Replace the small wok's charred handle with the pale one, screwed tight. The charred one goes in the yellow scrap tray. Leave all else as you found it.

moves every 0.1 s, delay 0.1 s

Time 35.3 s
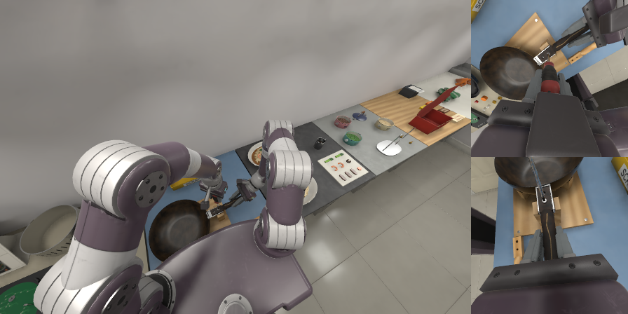C552 R497702333433568469457500590027e535593347 L480664322499600500597501474031e463552282

L500502501500441499500
L499502501500440499500
L499502501500441499500
L498502501501441499500
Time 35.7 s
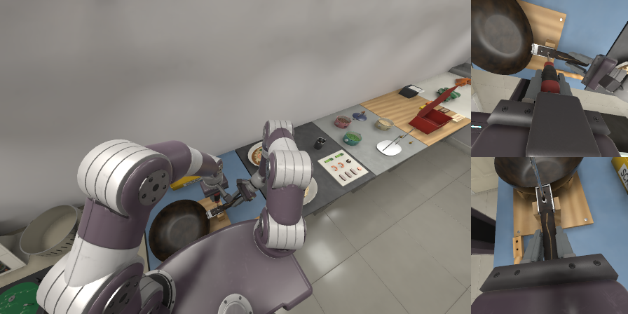C552 R497701333433568469457500590027e534593347 L480664323499600499581501558031e464552283

L497502501501441499500
L497502501501440499500
L496502501501440499500
L496502500501440500500
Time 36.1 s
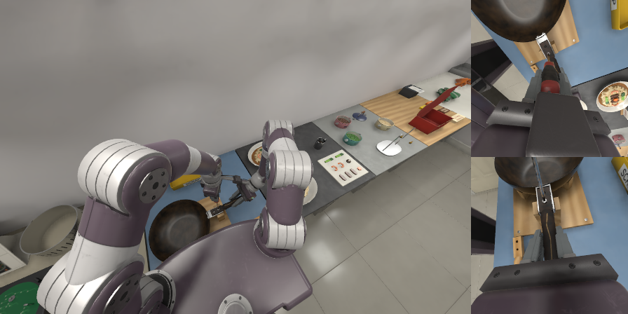C552 R497701333433568469457500590027e535593347 L480664324500600499507501600031e463552284

L496502499501440500500
L496501498501445500500
L497496498501468500500
L498491499501496500500
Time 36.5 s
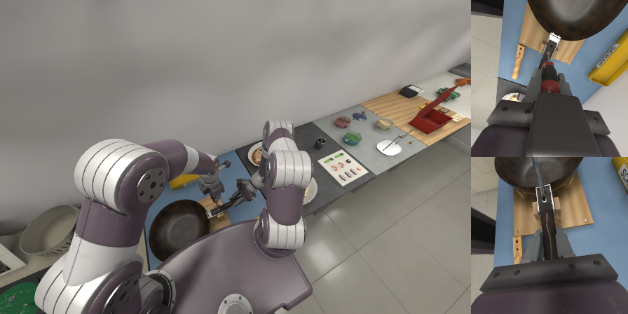C552 R496701333433568469457500590027e534593347 L478664324500600499429501571031e462552283

L500492500500525500500
L502496499500547501500
L503499498500556500500
L504499498500558500500
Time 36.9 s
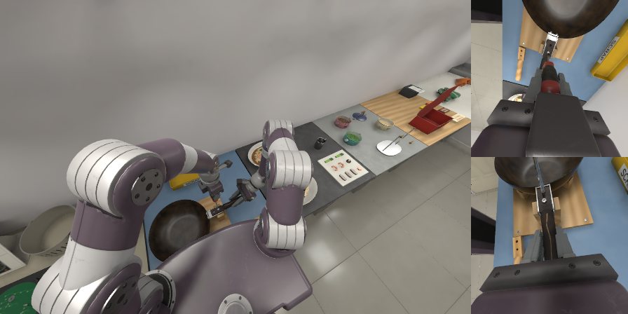C552 R497701333433568469457500590027e535593347 L478662324500600500452500588031e462551282

L503499497500558500500
L502499496500558500500
L502499496500558500500
L501499496500558500500
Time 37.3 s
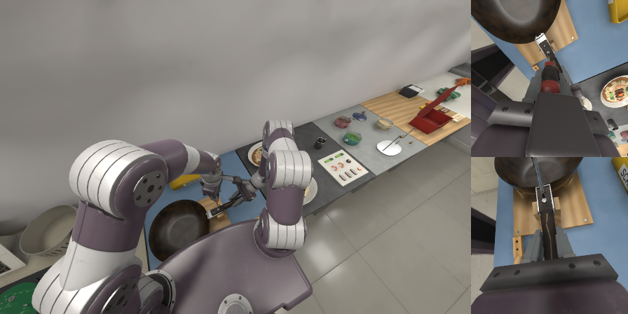C552 R496701333433568469457500590027e534593347 L480662324500600500536500593031e463551282

L500499495500557500500
L500499495500558500500
L499499495500558500500
L498499495500558500500
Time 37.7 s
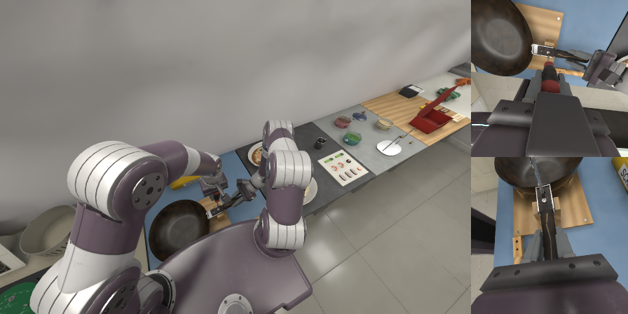C552 R497701333433568469457500590027e534593347 L481662323500600500595500532031e463551281

L498500495500558500500
L497500495500558500500
L496499496500558500500
L496499497500558501500
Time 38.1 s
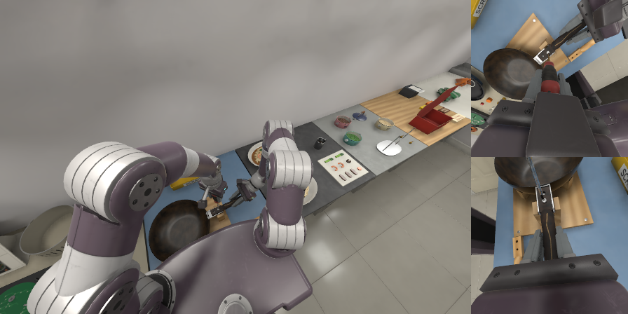C552 R497701333433568469457500590027e534593347 L480662321500600499586499448031e462551280

L496499498501558501500
L496499499500558500500
L496499499500558500500
L496499500501558500500
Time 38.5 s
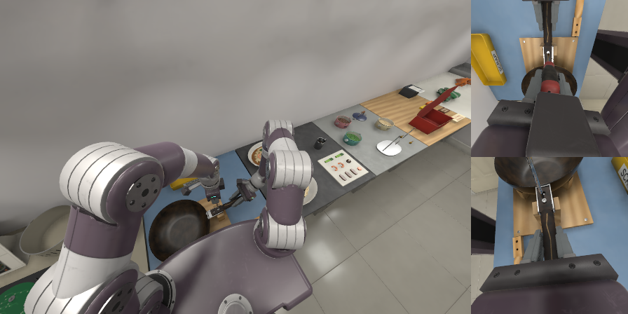C552 R497701333433568469457500590027e534593347 L478662321500600499515499401031e462550280

L496499501501558500500
L497499501500554500500
L499499500500533500500
L500499499500512500500
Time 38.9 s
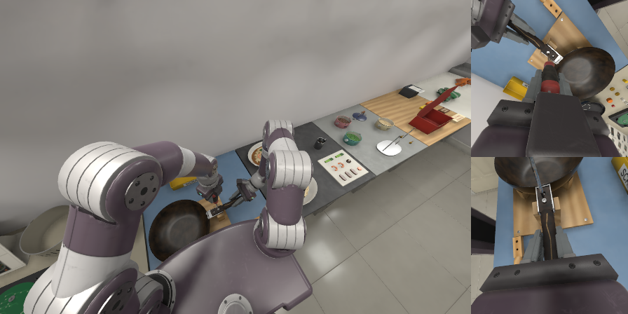C552 R497701333433568469457500590027e535593347 L477662322500600499436500423031e461551280

hold
hold
L499504498
L499509498500497500500
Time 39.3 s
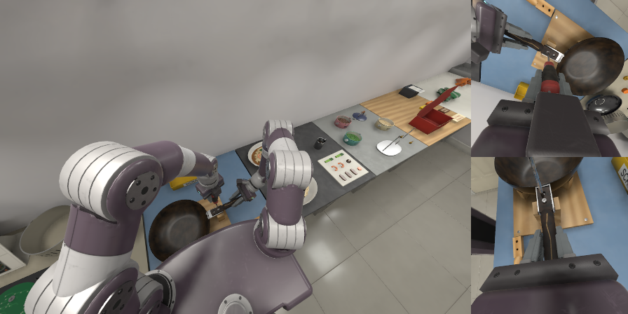C552 R497701333433568469457500590027e534593347 L477662322500600499428499430031e461551281

L500507498501476500500
L501505496501453500500
L502505496500443500500
L502504496499441500500
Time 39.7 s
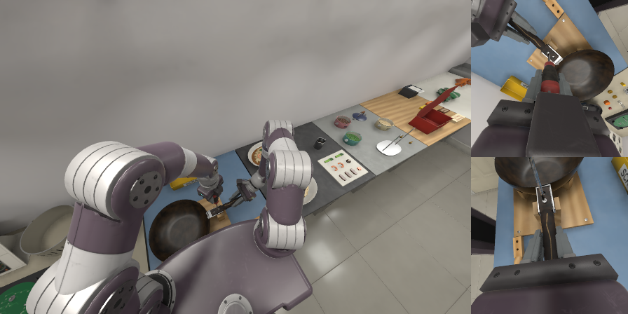C552 R496702333433568469457500590027e534593348 L478664322500600500456500410031e462551282

L502503496499441500500
L502503497499441500500
L502502497499440500500
L502502498499440499500
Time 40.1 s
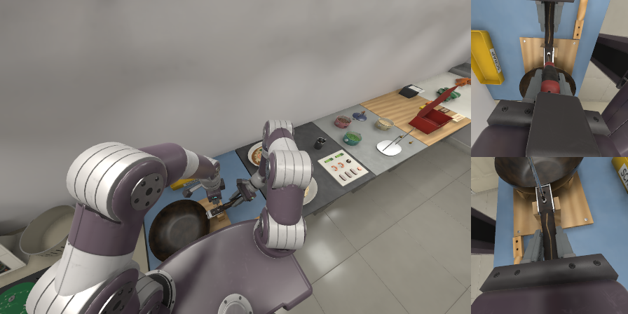C552 R496702333434568469457500590027e534593347 L479664321500600500541500409031e462551281

L502503499499441499500
L502502500499441499500
L501501500499441499500
L501501500500441499500
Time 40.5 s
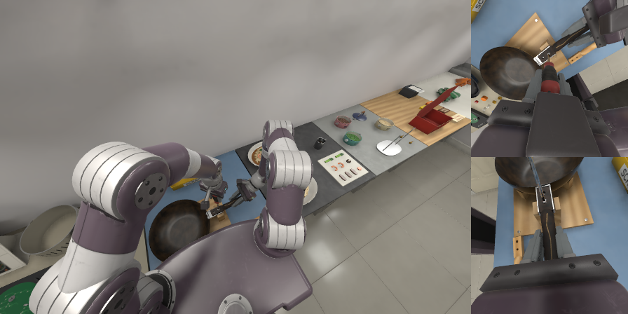C552 R497701333434568469457500590027e534593347 L480664322499600500597501474031e463552282

L500501501500440499500
L500501502500441499500
L499501502500441499500
L498501502501440499500
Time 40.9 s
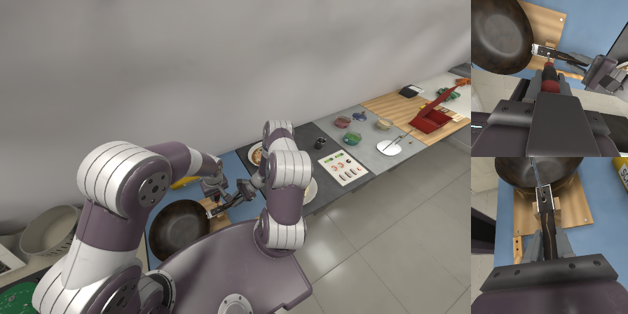C552 R497701333434568469457500590027e534593347 L480664323499600499582501558031e464553283

L497501501501440499500
L497501501501441499500
L497501501502441499500
L496501500502441500500
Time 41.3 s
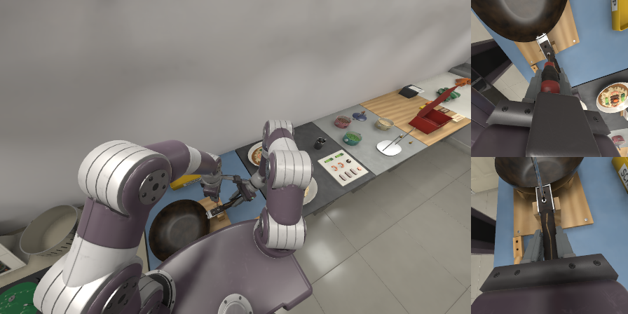C552 R497701333434568469457500590027e534593347 L479664324500600498507502600031e463553284

L496501499501441500500
L496500499501445500500
L497496499501468500500
L498491499501496500500
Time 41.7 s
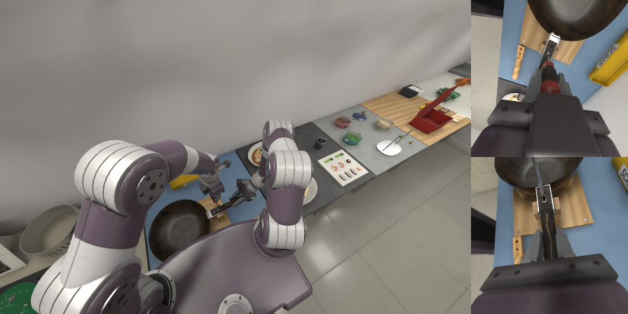C552 R497701333433568469457500590027e534593347 L478664324500600499429501571031e462553283

L501491498501525500500
L503496498500547500500
L503499498500556500500
L503499499500557500500
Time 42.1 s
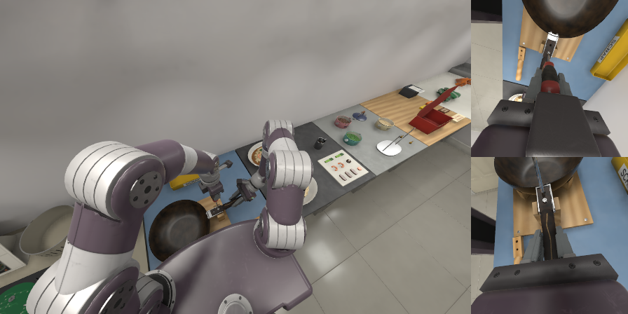C552 R497701333433568469457500590027e535593347 L479662324500600500452500588031e462551281

L503499498500557500500
L502499496500558500500
L501499495500558500500
L501499495500558500500
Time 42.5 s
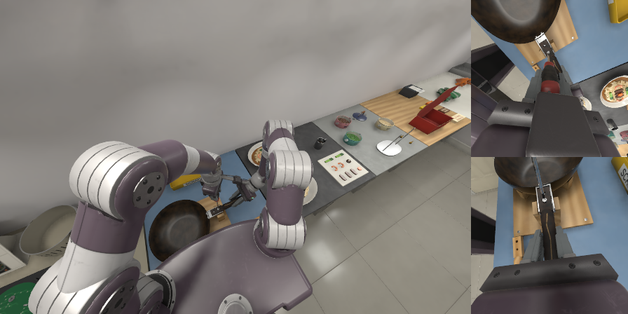C552 R496701333433568469457500590027e534593347 L480662324500600499536501593031e462552281

L501499495500558500500
L500499495500558500500
L499499495500558500500
L498499495500558500500
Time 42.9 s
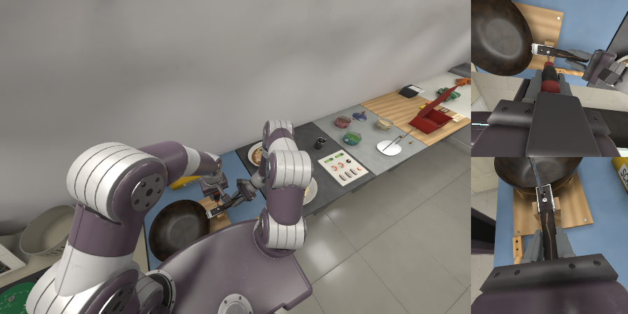C552 R497701333433568469457500590027e534593347 L481662323500600500595500532031e463551280

L498499496500558500500
L497499496500558500500
L496499496500558500500
L496499497500558500500
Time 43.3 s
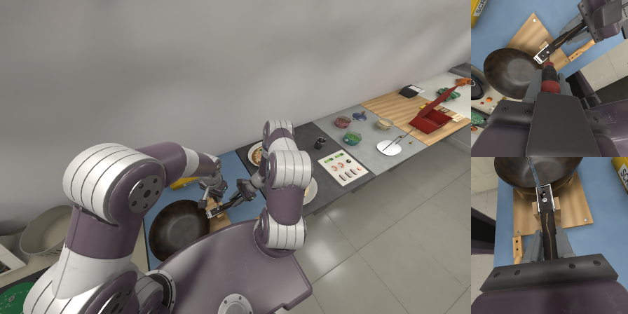C552 R497701333433568469457500590027e534593347 L480662321500600499586499449031e462551280

L496499498501558500500
L496499499501559500500
L496499499500558501500
L496499500500558501500
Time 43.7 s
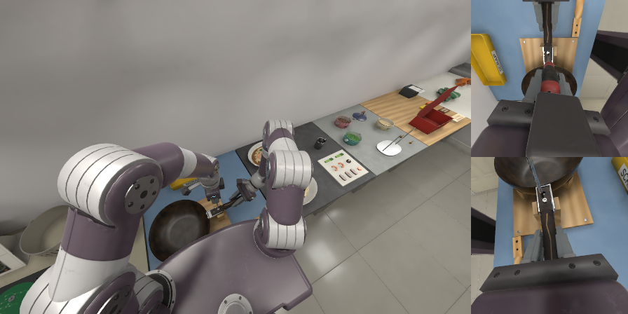C552 R497701333433568469457500590027e535593347 L478662321500600500515500401031e461551279

L496499501500558500500
L497499501501554499500
L498499500501534500500
L499499498500512500500
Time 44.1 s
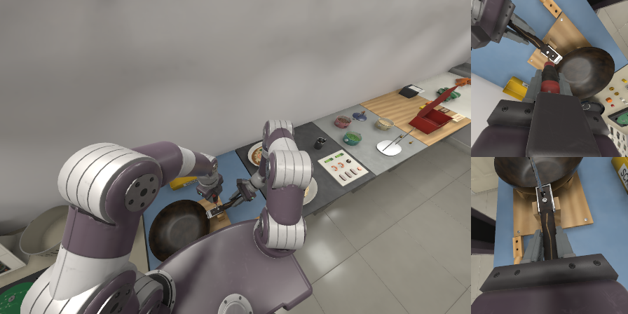C552 R497702333433568469457500590027e534593347 L477662322500600500436500423031e461551280

L500499498500502500500
hold
L500500499
L499505498
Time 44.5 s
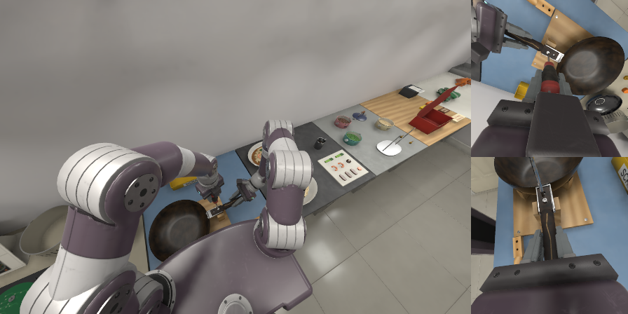C552 R497701333433568469457500590027e535593347 L477662322500600500428500430031e461551280

L499509498500496500500
L500506497500476500500
L501504496500454500500
L502504496500443500500
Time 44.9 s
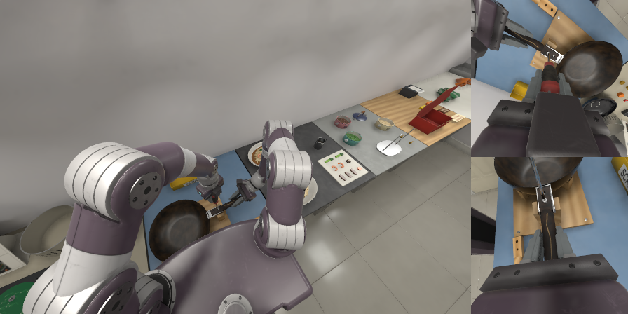C552 R496702333433568469457500590027e534593347 L477663322500600500439500421031e461552281

L502504496500441500500
L502504496500441500500
L502502497499440500500
L502502498499440499500
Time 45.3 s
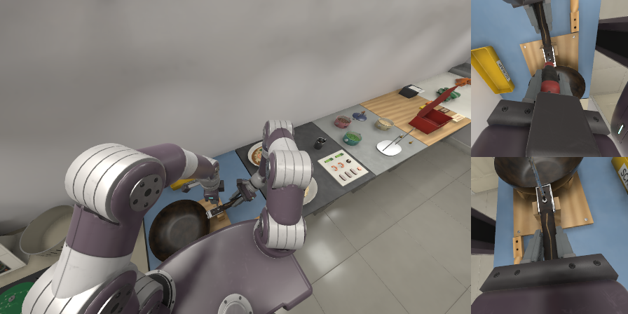C552 R496702333433568469457500590027e534593347 L479664321500600501520501402031e462552280

L503502498499441499500
L503502499499441499500
L502501500499441499500
L502501500500441499500
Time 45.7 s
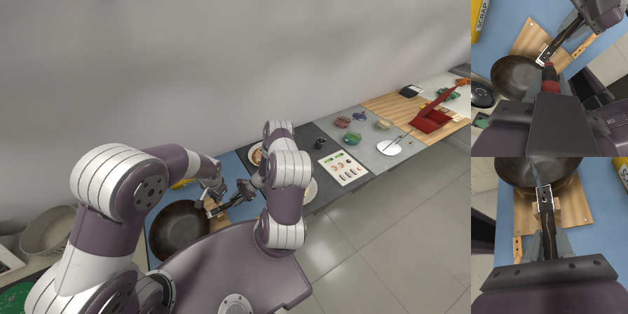C552 R497701333433568469457500590027e535593347 L480664322499600500589501454031e463552281

L501501501500440499500
L500501501500441499500
L499501502500441499500
L499501502500440499500
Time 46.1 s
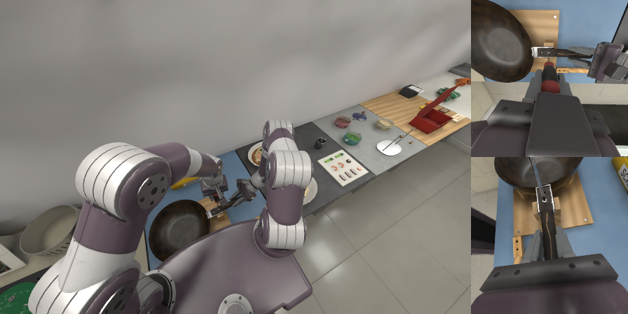C552 R497701333433568469457500590027e534593347 L480664323499600500592501539031e463553282

L498501501501441499500
L497501501501441499500
L497501501501441499500
L496501500501440500500
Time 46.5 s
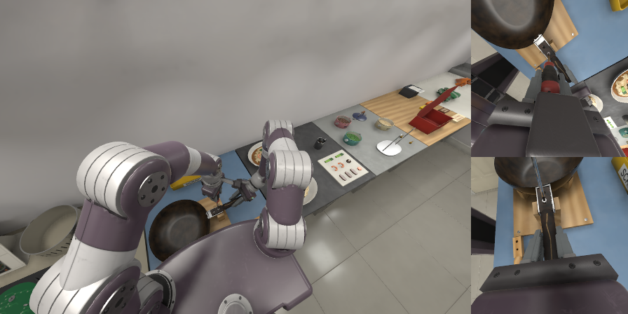C552 R497701333433568469457500590027e535593347 L480664324500600499529501596031e463553283

L496501500501440500500
L495501499501441500500
L496500498501445500500
L497495498501468500500
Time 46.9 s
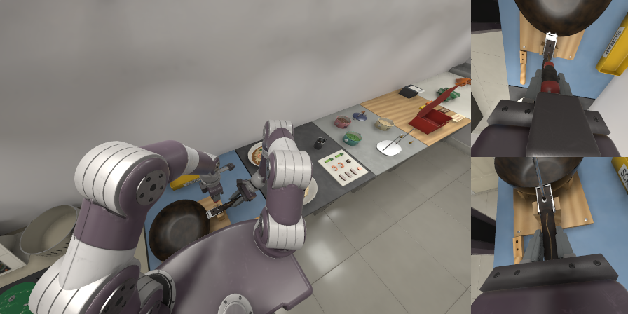C552 R496701333433568469457500590027e534593347 L478664324500600499444501583031e462553283

L498490499500496501500
L501492499500524501500
L503496499500543500500
L503498499500552500500
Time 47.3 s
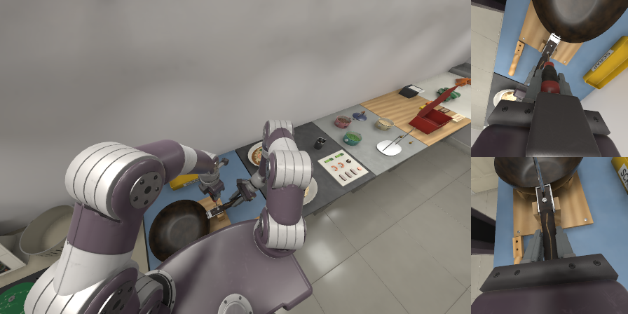C552 R497701333433568469457500590027e535593347 L478662324500600500435500576031e462552281

L502499498500553499500
L502500497500553499500
L502499497500553500500
L502499496500553500500
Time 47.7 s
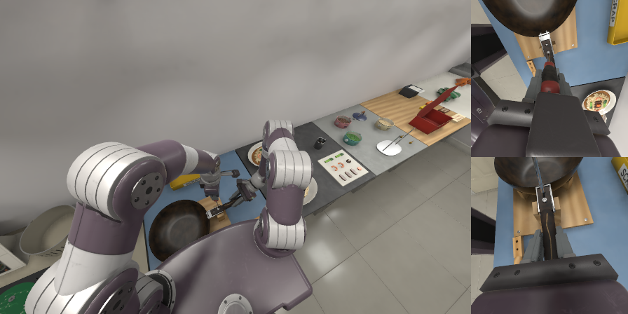C552 R496701333433568469457500590027e534593347 L479662324500600500508500600031e462552281

L502499495500554500500
L501499495500554500500
L500499496500554500500
L499499496500553500500
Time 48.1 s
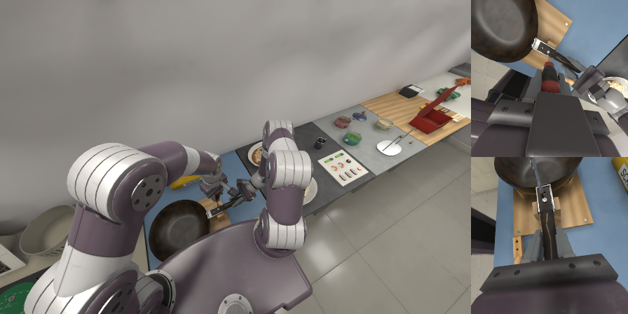C552 R496701333433568469457500590027e534593347 L480661323500600499577500563031e462552280

L499499495500553500500
L499499495500553500500
L498499495500554500500
L497499496500554500500
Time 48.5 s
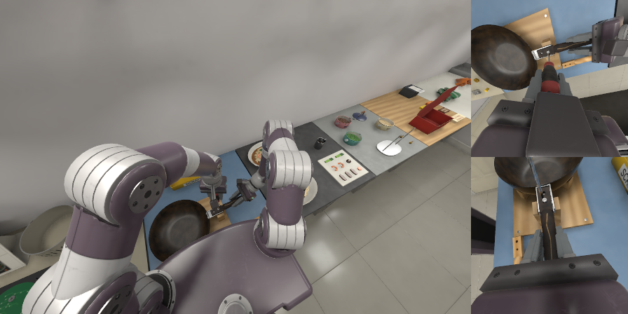C552 R497701333433568469457500590027e535593347 L480661322500600499599500488031e462551280

L496499496500550500500
L497500497501531500500
L499500498501511500500
hold
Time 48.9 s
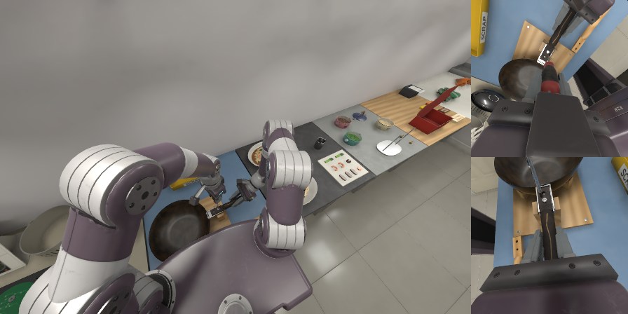C552 R497701333433568469457500590027e535593347 L479662321500600500571500429031e462551279

hold
L499504499500500500500
L499509499500497500500
L501507499500477500500
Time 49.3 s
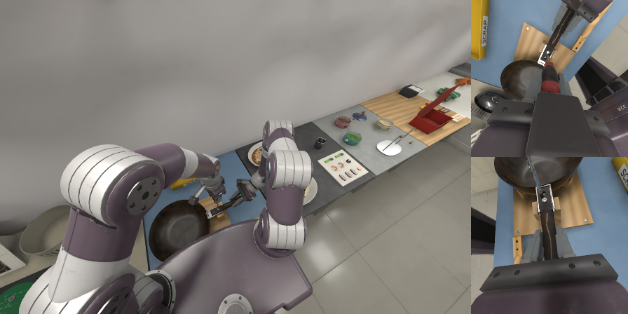C552 R497701333433568469457500590027e534593347 L479662321500600500569500428031e462551280

L501504499500457500500
L501504500500447500500
L501504500499445499500
L500504500499445499500
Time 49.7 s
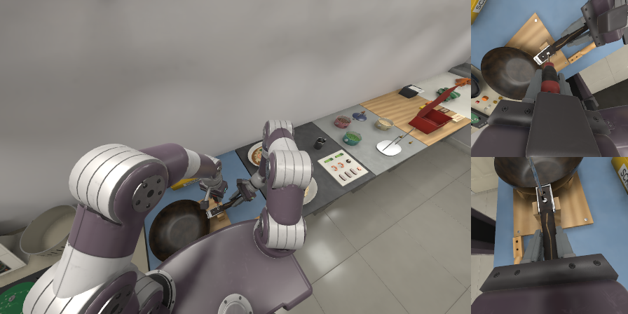C552 R496702333433568469457500591027e534593347 L480663322500600500596501473031e463552281

L500504501499445499500
L499504501500445499500
L498504500500445499500
L498504500500445499500
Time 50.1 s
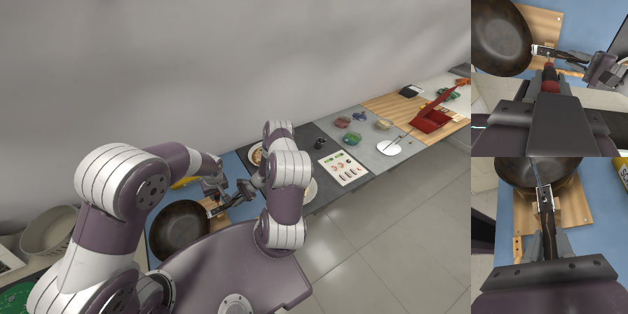C552 R497702333433568469457500590027e534593347 L481663323499600500586501552031e463553282

L498504500500444499500
L497504500500445499500
L496504500500444499500
L496504499500445499500
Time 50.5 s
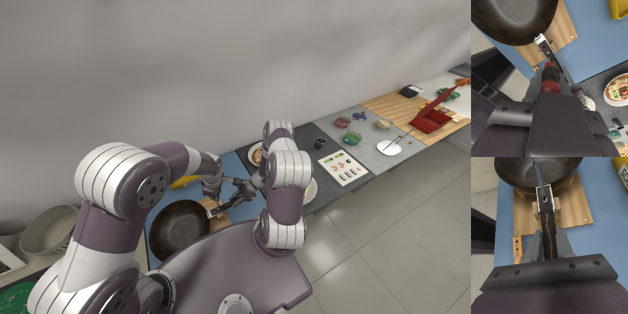C552 R497701333433568469457500590027e534593347 L480663324500600500521500598031e463553282

L496504498500445500500
L496504498500444500500
L496503497500449500500
L497498497500470500500
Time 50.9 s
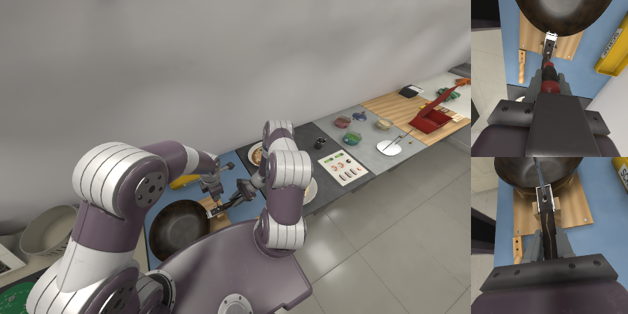C552 R497701333433568469457500590027e534593347 L479663325500600500443500582031e462553282

L498493497500494500500
L497493497501507499500
L494496496502512499500
L492498495503518498500
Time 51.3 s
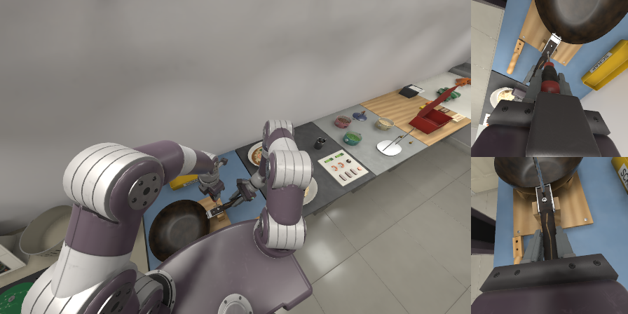C552 R496701333433568469457500590027e534593347 L478661324500600500427500569031e461551280

L489499494503524498500
L487499493504530497500
L486499491504534496500e489494493
L485499490505536497500e488494493
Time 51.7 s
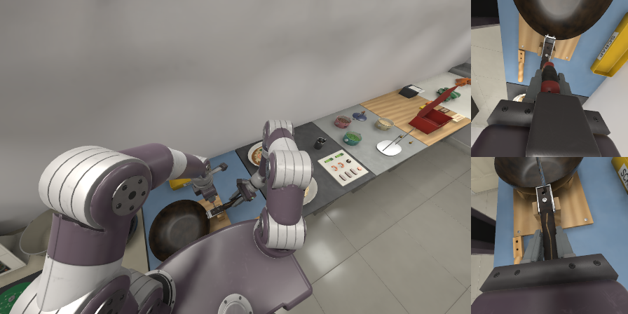C552 R497701333433568469457500590027e534593347 L473661322505600504455498589031e457550277

L485499491505534497500e488496492
L488499492504530497500e489498494
L490499493503524498500
L493502495503517499500
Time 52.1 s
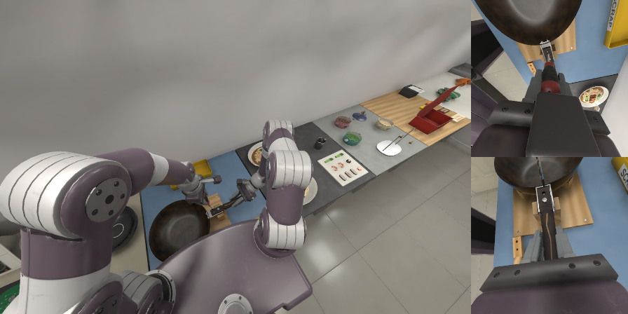C552 R497702333433568469457500590027e535593347 L468661319513599507502493600031e453548274

L496506496502511499500
L498509497
L499509498
L500506498500500500500
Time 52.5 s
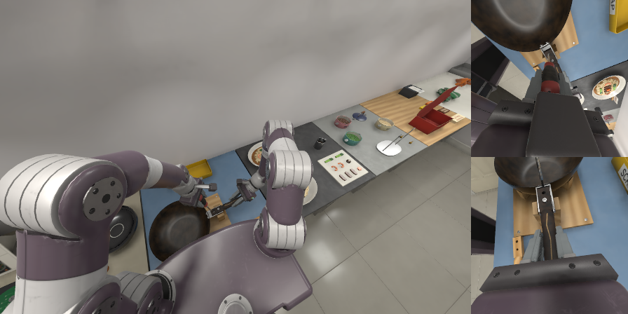C552 R497702333433568469457500590027e535593347 L466664318516599507520490597031e451549275

hold
hold
R500499499500500500519
hold
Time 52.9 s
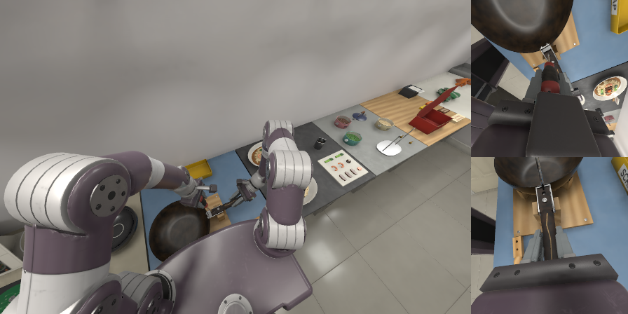C552 R497702333433568469457500590027e535593347 L466666317516599507520490597031e451550276

hold
L499500499
R499497498
R493487495
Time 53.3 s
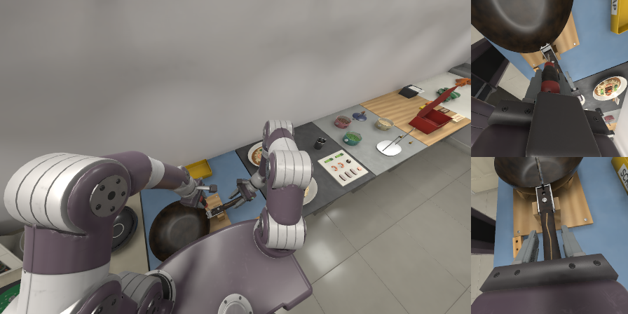C552 R497702333433568469457500590046e535593347 L466666317516599507520490597031e451550276

R486477492500500500488
R477478488500502501500
R470486484499503502485
R469493484499503502500
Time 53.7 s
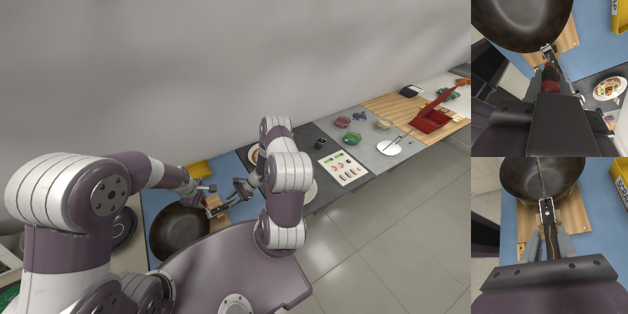C552 R491694331433568470458500591034e529586344 L465666318516599507520490598031e451550276

R474498487499503502500 L500500499
R485500492
hold
R500499499
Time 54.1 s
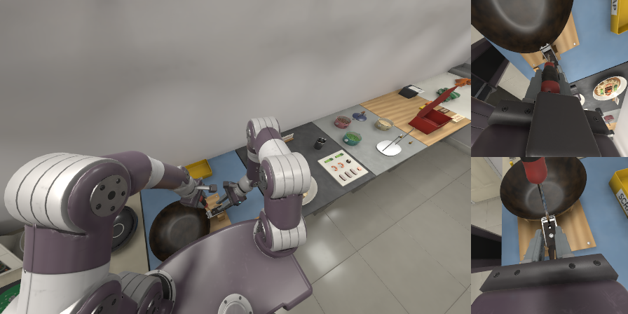C552 R481693326431566471462500592024e521585341 L466666318516598507520490597031e452550276

hold
hold
hold
hold
R495506498500501500494
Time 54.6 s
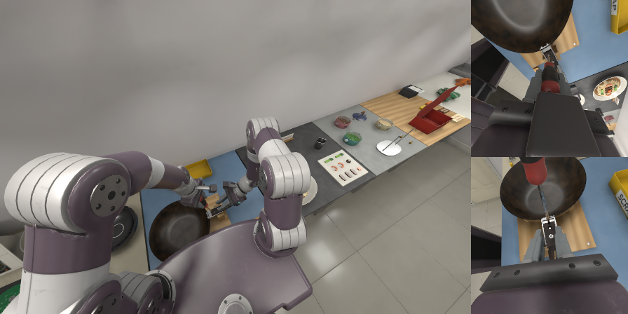C552 R480693326430566471462500592024e521585341 L466666318516599507520490597031e451550276

R492512497
R493512497500500500500
R497509498
R499507499
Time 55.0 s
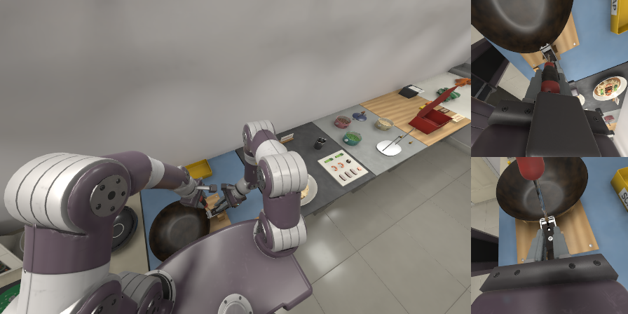C552 R478697325430566471462500593018e518590341 L466666318516599507520490597031e451550276

R500506499
R500503499
hold
R500502499500500500482
